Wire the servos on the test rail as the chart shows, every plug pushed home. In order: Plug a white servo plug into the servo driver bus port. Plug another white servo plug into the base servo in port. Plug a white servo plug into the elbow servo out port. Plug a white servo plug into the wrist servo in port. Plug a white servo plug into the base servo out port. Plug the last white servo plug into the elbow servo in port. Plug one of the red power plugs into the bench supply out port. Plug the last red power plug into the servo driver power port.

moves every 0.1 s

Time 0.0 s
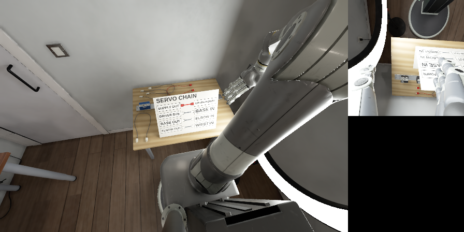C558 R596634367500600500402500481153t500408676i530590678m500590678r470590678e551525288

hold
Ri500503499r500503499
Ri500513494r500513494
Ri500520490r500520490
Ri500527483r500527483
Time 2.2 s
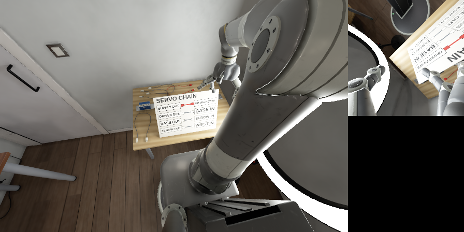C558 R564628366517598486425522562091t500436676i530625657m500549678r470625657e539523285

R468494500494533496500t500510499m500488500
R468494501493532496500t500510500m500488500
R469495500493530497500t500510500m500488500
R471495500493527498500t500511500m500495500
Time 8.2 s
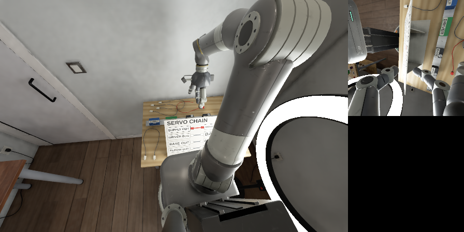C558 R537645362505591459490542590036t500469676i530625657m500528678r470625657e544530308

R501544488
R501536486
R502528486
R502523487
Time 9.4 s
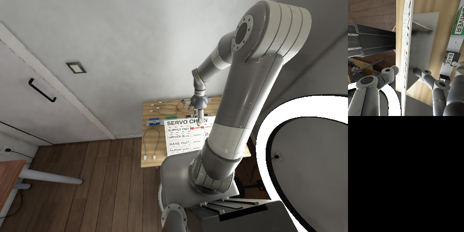C558 R538674350504591460490541591036t500470676i530625657m500528678r470625657e547535316

Rt500505500m500495500
Rt500505500
Rt500505500m500495500
Rt500505500m500495500
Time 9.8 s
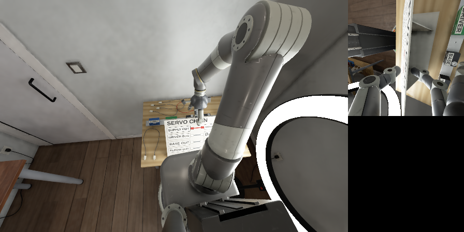C558 R538674350504591460490541591024t500475676i530625657m500522678r470625657e547535316

Rt500505500m500495500
Rt500505500m500495500
Rt500505500m500495500
Rt500505500m500495500
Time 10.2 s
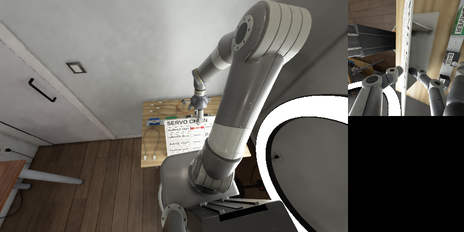C558 R538674350504591460490541591012t500481676i530625657m500516678r470625657e547535316

Rt500505500m500495500
Rt500505500m500495500
Rt500505500m500495500
Rt500505500m500495500
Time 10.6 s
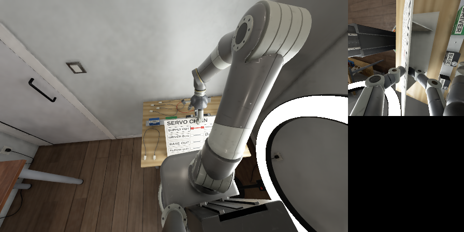C558 R538674350504591460490541591002t500486676i530625657m500511678r470625657e547535316

Rt500501500m500498500
Rt500507497i500498502m500490495r500498502
Rt500514493i500494505m500479489r500494505
Rt500519490i500491508m500472484r500491508
Ri500492506r500492506
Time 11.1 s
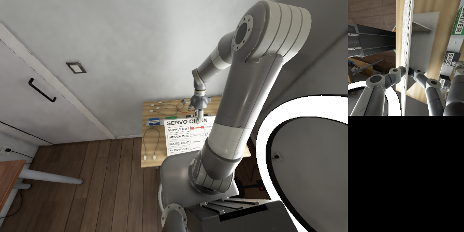C558 R538674350504591460490541591000t500488675i530620661m500509677r470620661e547535316

Rt500518491i500492506m500472485r500492506
R503499498i500492506r500492506
R506499495i500492505r500492505
R509500493i500492505r500492505
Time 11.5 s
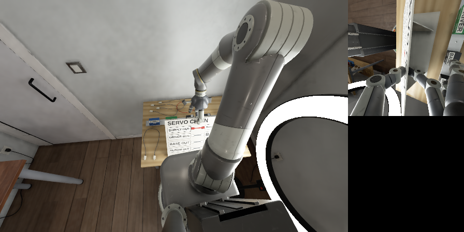C558 R540674349504591460490541591000t500489675i530610669m500509677r470610669e547534315

R510500491
R511500490i500493504r500493504
R511499491
R509499492e505498495
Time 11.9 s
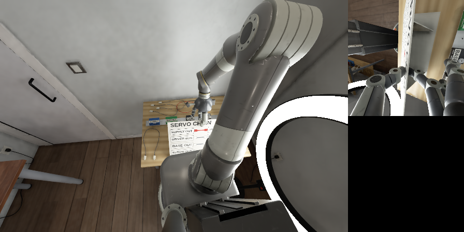C558 R544674345504591460490541591000t500489675i530602674m500509677r470602673e548533312

R506500494i500497502r500496502
R504500497
hold
Ri500500499r500498501
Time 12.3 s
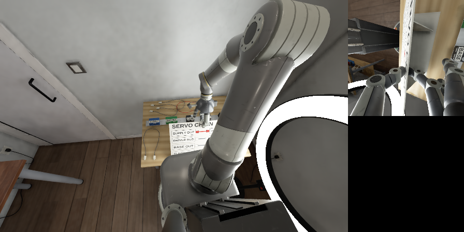C558 R546674343504591460490541591000t500489675i530599675m500509677r470598675e549533311

hold
Rt500514494i500501499m500479489r500499500
Rt500505498i500501500m500492497r500501500
Rt500499500i500500501m500501500
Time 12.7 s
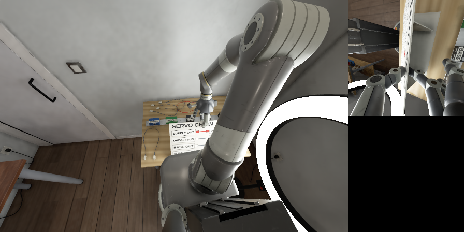C558 R546674343504591460490541591000t500488675i530600674m500510678r470598675e549533311

Rt500498500m500502500
Rt500497500m500503500
Rt500496500m500503500
Rt500489500i500512492m500511500r500511493
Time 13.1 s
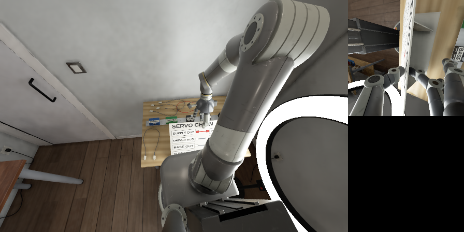C558 R546674343504591460490541591006t500484675i530599675m500513678r470599675e549533311

Ri500513492m500510500r500517489
Ri500514491r500516490
Ri500514490r500514490
Ri500511491r500510491
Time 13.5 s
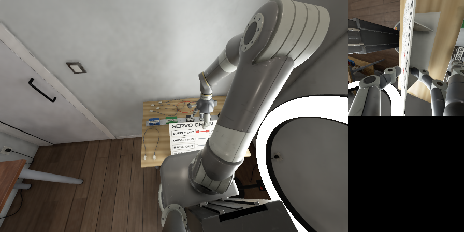C558 R546674343504591460490541591023t500476675i530618663m500522678r470618663e549533311

R500498501i500508493r500507494
R500497502i500505496r500505496
R499493504
R499488507
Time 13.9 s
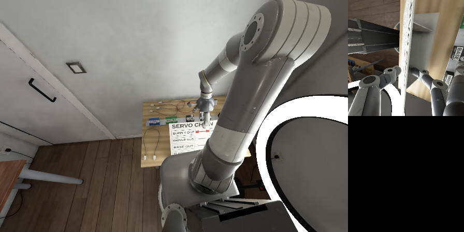C558 R546672344504591460490541591024t500475675i530623659m500522678r470625657e548532310

R499483510
R498480511r500501499
R497484509500501500500
R495490505500502500500
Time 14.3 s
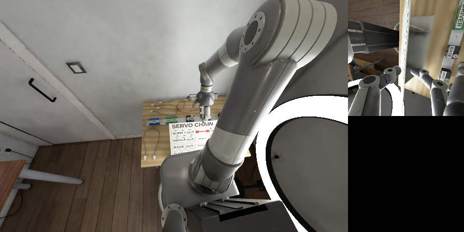C558 R545664349504592460491540591024t500475675i530625657m500522678r470623659e547531307

R488491503501503500500r500502498
R479490503503504500500
R468492501503507500500
R459494499504509500500
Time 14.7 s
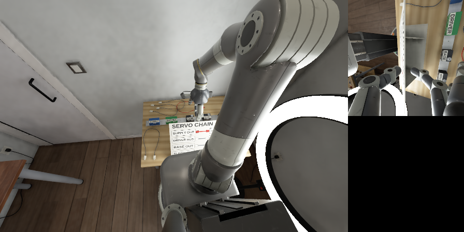C558 R533661350501593464499536593024t500475675i530625657m500522678r470623659e544529304

R453497497504509500500r500503497
R449500495504510501500
R448503493504511501500
R449505493504512500500
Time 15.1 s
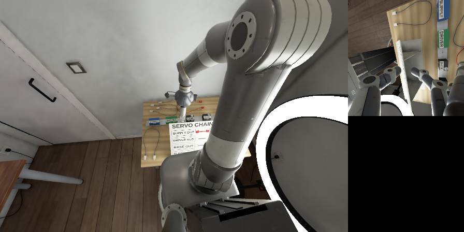C558 R510661347496595470514531594024t500475675i530625657m500522678r470622659e537527301

R449508491504513500500
R450511489504513500500
R452515487504513500500
R453517486504514500500
